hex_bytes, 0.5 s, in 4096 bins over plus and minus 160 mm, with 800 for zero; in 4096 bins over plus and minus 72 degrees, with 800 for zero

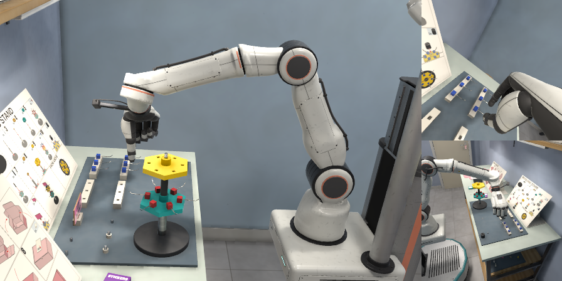R -192 619 1281, 0 100 3, -10 -3 99, 9, tips 22 45 177, 22 87 178, 9 62 105, -15 57 94, -30 55 85. Base. Camera 721, 4 40 92, 100 -9 0

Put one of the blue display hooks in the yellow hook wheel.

87E8848EE7FD7F5814EF7800800800800800800800800800800800800800800800800800800
